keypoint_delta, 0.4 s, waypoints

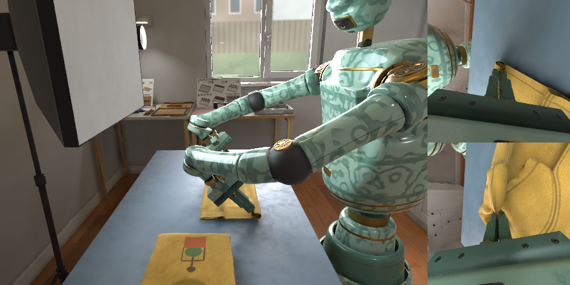R 69 415 1052, 64 76 -2, -69 57 -45, 4. L 95 427 718, 71 71 -2, -71 71 1, 4. Base. Camera 461, -1 30 95, 100 2 0

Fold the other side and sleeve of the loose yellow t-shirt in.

R491501493495505500501499503 L498501500496503499502497499 B500500500
